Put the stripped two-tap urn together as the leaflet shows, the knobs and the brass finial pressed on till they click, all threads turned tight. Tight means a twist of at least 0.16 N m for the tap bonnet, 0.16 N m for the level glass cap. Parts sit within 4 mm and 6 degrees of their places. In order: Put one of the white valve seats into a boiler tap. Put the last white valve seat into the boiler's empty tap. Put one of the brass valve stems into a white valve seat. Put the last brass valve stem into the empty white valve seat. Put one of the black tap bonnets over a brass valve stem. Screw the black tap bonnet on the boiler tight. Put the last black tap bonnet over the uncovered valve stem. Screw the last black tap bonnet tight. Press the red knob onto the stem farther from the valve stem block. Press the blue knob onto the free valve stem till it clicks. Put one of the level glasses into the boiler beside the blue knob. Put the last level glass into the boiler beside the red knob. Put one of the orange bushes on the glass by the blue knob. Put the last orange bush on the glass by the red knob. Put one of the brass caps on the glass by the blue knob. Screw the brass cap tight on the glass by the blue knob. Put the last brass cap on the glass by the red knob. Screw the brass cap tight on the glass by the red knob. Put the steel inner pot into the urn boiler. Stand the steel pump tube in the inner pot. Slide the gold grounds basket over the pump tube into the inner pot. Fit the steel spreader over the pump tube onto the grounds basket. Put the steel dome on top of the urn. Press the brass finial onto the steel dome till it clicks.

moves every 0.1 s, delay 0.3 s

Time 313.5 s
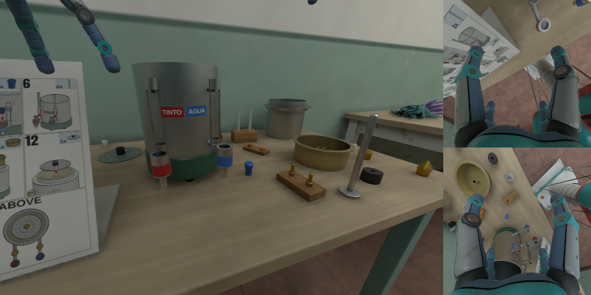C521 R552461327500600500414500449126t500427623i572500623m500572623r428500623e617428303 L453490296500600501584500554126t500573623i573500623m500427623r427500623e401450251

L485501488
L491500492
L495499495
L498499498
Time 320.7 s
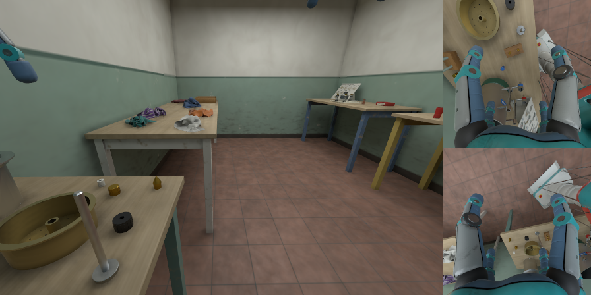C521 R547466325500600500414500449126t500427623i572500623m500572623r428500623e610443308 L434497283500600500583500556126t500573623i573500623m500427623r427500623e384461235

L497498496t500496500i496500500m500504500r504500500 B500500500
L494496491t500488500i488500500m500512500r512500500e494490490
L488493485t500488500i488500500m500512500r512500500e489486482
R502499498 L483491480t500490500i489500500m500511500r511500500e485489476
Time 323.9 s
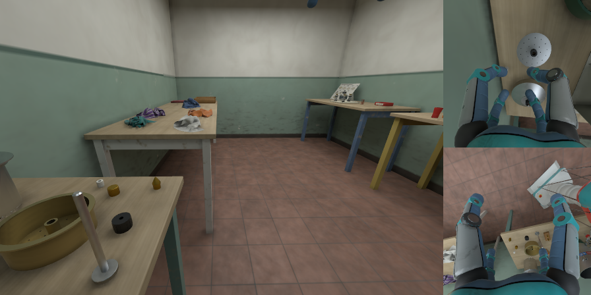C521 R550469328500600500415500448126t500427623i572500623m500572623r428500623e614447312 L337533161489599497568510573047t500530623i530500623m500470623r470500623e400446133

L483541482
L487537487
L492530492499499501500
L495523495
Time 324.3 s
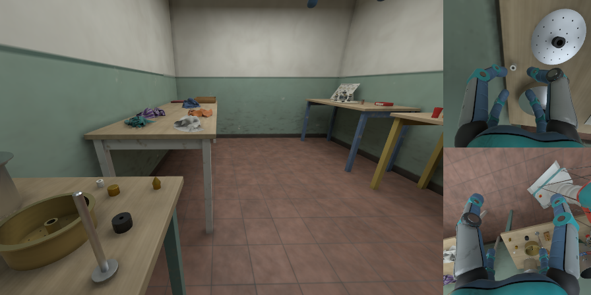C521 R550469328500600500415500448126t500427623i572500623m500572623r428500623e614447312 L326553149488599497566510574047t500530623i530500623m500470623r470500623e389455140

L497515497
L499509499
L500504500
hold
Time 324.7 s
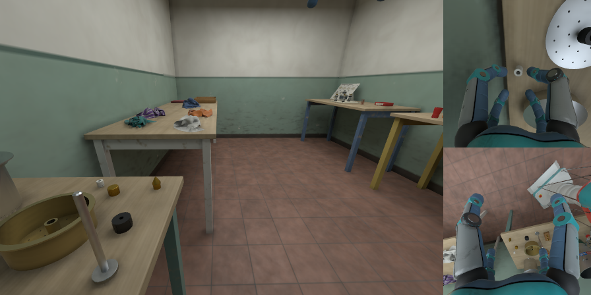C521 R550469328500600500415500448126t500427623i572500623m500572623r428500623e614447312 L322567145487599496566512575047t500530623i530500623m500470623r470500623e381464147

hold
hold
hold
L500502499501500500500t500495500i495500500m500505500r505500500
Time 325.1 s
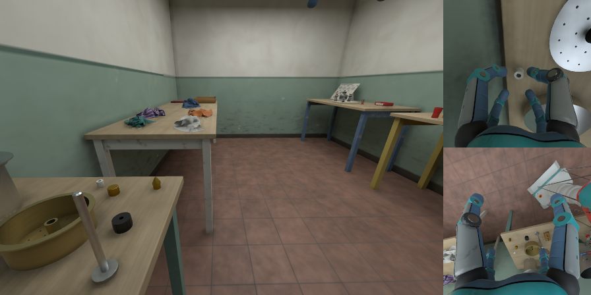C521 R550469328500600500415500448126t500427623i572500623m500572623r428500623e614447312 L321570144487599496566512575047t500530623i530500623m500470623r470500623e380466148

L500506498
L501511496t500495500
L501515496t500495500i495500500m500505500r505500500
L500515496t500495500i495500500m500505500r505500500
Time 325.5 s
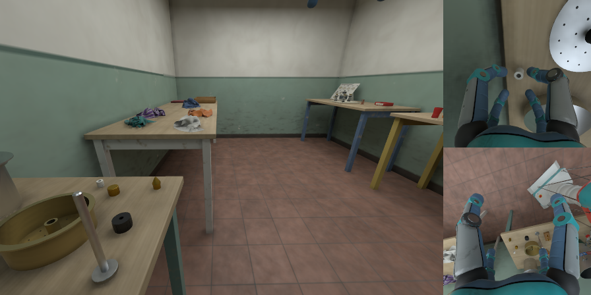C521 R550469328500600500415500448126t500427623i572500623m500572623r428500623e614447312 L321570144487599497566511575045t500529623i529500623m500471623r471500623e380466148

L499513498t500495500i495500500m500505500r505500500
L499508499t500495500i495500500m500505500r505500500
L500504500t500495500i495500500m500505500r505500500
L500501500t500495500i495500500m500505500r505500500
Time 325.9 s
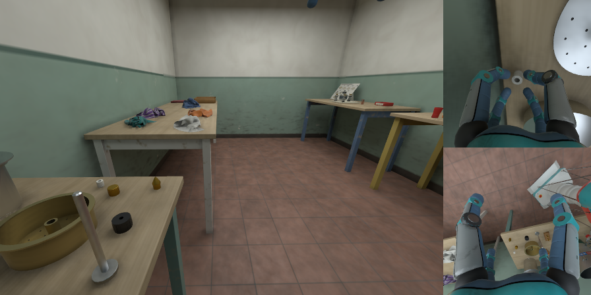C521 R550469328500600500415500448126t500427623i572500623m500572623r428500623e614447312 L322577143487599497566511575032t500522623i523500623m500477623r477500623e378471150

Lt500495500i495500500m500505500r505500500
Lt500495500i495500500m500505500r505500500
Lt500495500i495500500m500505500r505500500
Lt500500499i499500500m500500499r505500500
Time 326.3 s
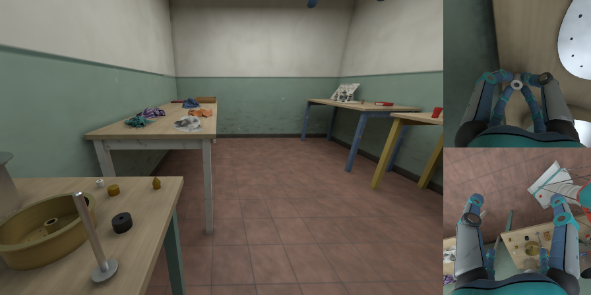C521 R550469328500600500415500448126t500427623i572500623m500572623r428500623e614447312 L321579143487599497566511575021t500516623i518500623m500482623r482500623e377473151

Lt500496498i494500497m500507497r505500498
Lt500489493i484500491m500517491r514500491
Lt500483490i476500485m500524486r522500485
Lt500486492i481500489m500519489r518500489
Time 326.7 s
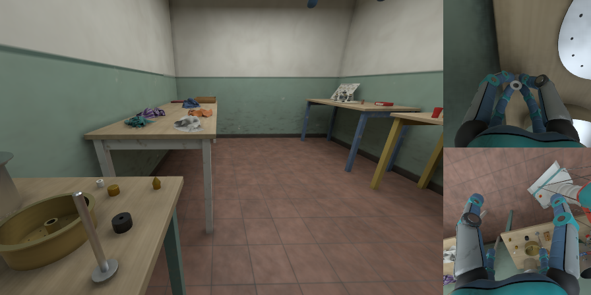C521 R550469328500600500415500448126t500427623i572500623m500572623r428500623e614447312 L321579143487599497566511575016t500513624i515500624m500484624r486500624e377473151

Lt500487493r517500490
Li482500490
hold
hold
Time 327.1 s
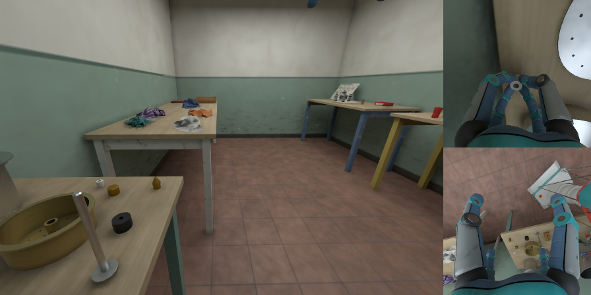C521 R550469328500600500415500448126t500427623i572500623m500572623r428500623e614447312 L321579143487599497566511575013t500512623i514500623m500486623r488500623e377473151

L500497500
L501494499
L503494498
L504497498
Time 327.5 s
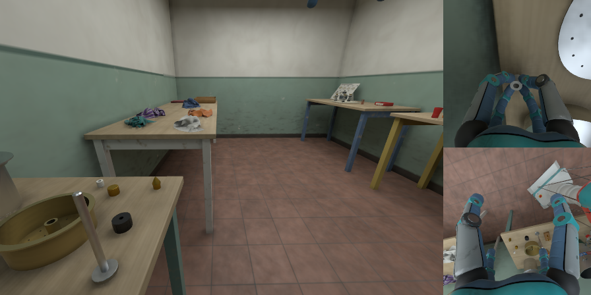C521 R550469328500600500415500448126t500427623i572500623m500572623r428500623e614447312 L321579143487599497566511575013t500512623i514500623m500486623r488500623e377473151

L504499498
L504500497
L503502498
L502504499
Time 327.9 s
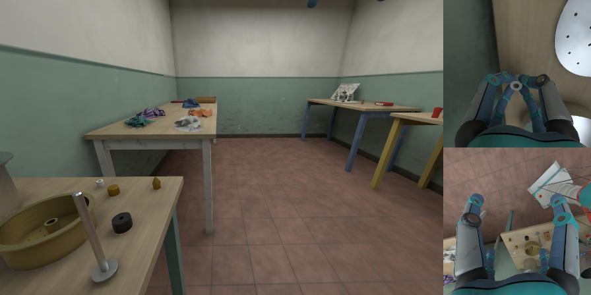C521 R550469328500600500415500448126t500427623i572500623m500572623r428500623e614447312 L322578142487599497566511575013t500512623i514500623m500486623r488500623e378472150

hold
hold
hold
Lt500490495i486500493m500514493r513500493
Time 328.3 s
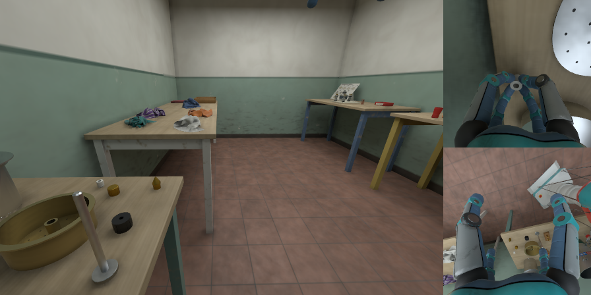C521 R550469328500600500415500448126t500427623i572500623m500572623r428500623e613447312 L323579142487599497566511575013t500512623i514500623m500486623r488500623e378472150

Lt500497499i495500498m500505498r505500498
Lt500501500i501500500m500499500r499500500
Lt500502500i502500500m500498500r498500500
Lt500503499i503500499m500497499r497500499
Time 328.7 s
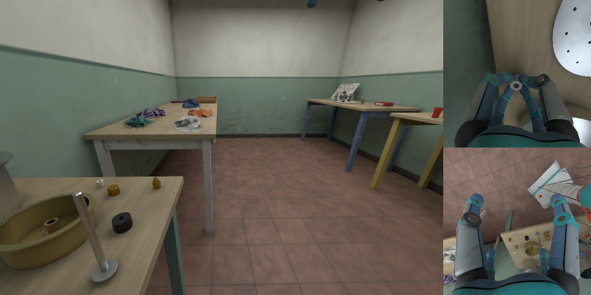C521 R550469328500600500415500448126t500427623i572500623m500572623r428500623e614447312 L323579142487599497566511575013t500512623i514500623m500486623r487500623e378472150

Lt500504499i504500499m500496499r496500499
Lt500508500i508500500m500492500r492500500
Li506500501m500494501
hold
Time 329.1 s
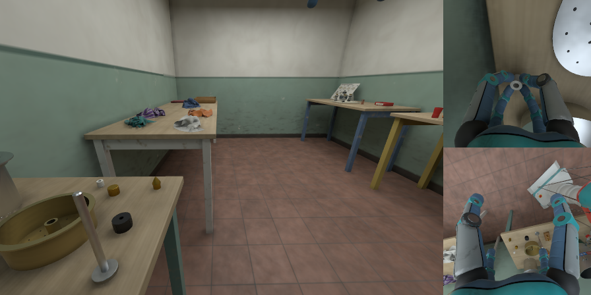C521 R550469328500600500415500448126t500427623i572500623m500572623r428500623e614447312 L323579142487599497566511575018t500515623i516500623m500483623r485500623e378472150

Lt500502500i502500500
L500499499500500499500
L500499499501500496500
L499499500502500492500
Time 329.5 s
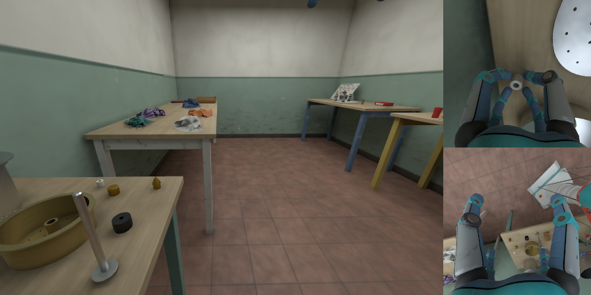C521 R550469328500600500415500448126t500427623i572500623m500572623r428500623e614447312 L323579142487599497566511575032t500522623i522500623m500477623r478500623e378472150

L499499499502500491500
L499499499502500493500
L500499500501500496500
hold
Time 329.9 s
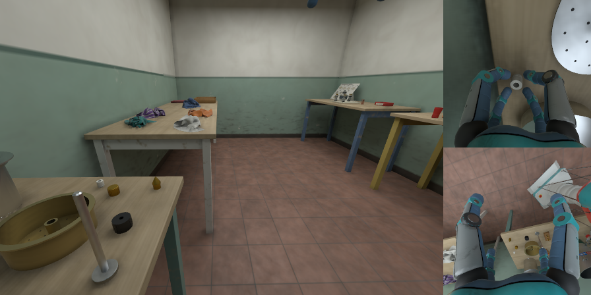C521 R550469328500600500415500448126t500427623i572500623m500572623r428500623e614447312 L323579141495600499566504575033t500523623i524500623m500477623r477500623e377476151

hold
hold
L500499500t500496500i495500500m500506499r504500500
L499499500500500499500
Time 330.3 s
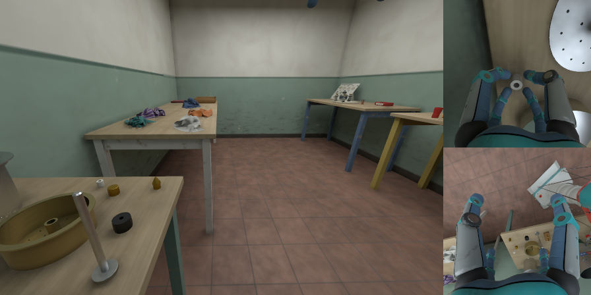C521 R550469328500600500415500448126t500427623i572500623m500572623r428500623e614447312 L323579141500600500566500575033t500523623i524500623m500477623r477500623e376478152

Lt500496500i495500500m500506500r504500500
Lt500496500i495500500m500504500r505500500
Lt500496500i495500500m500504500
Lt500496500i495500500m500505500r505500500
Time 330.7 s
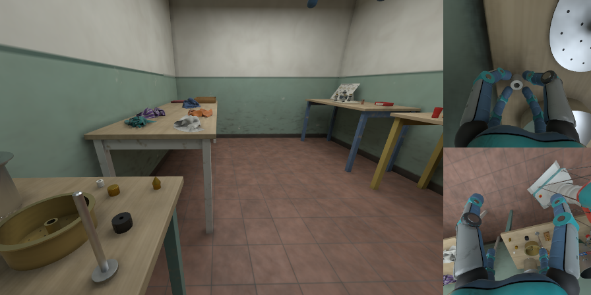C521 R550469328500600500415500448126t500427623i572500623m500572623r428500623e614447312 L323579141500600500566500575027t500520623i521500623m500480623r479500623e376478152

Lt500496500i495500500m500505500r505500500
Lt500496500i495500500m500505500r505500500
Lt500497499i495500498m500505498r504500498
Lt500491495i486500492m500515492r514500492
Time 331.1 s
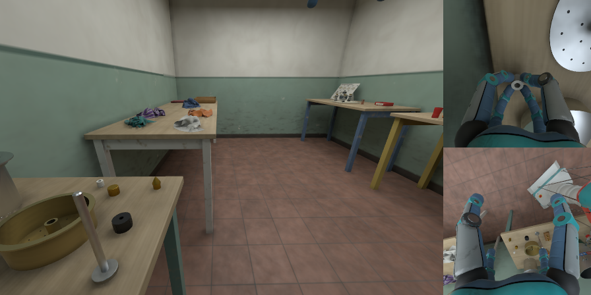C521 R550469328500600500415500448126t500427623i572500623m500572623r428500623e614447312 L323579141501600500566499575017t500516623i515500623m500485623r484500623e376479152

Lt500485490i477500484m500523484r522500485
Lt500483489i475500483m500525482r524500484
L501498500i476500484m500524483
L501494500m500524484
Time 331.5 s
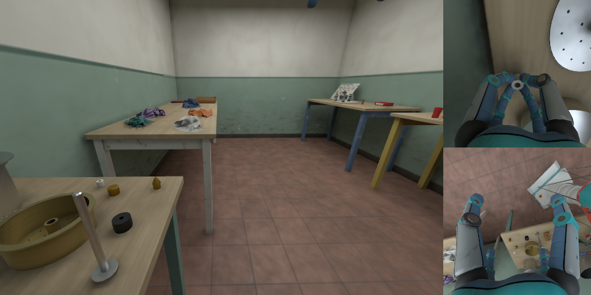C521 R550469328500600500415500448126t500427623i572500623m500572623r428500623e614447312 L323579141501600500566499575014t500514623i513500623m500487624r486500623e376478152

L501489500
L503481503
L506472507
L512463514
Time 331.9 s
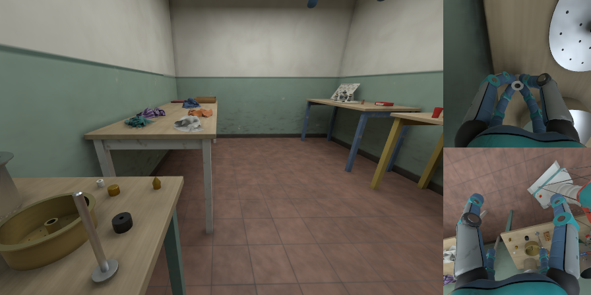C521 R550469328500600500415500448126t500427623i572500623m500572623r428500623e614447312 L323578142501600500566500575012t500513622i512500623m500488623r487500622e376477152

L518457519
L522453524
L524451528
L525450530e527477476
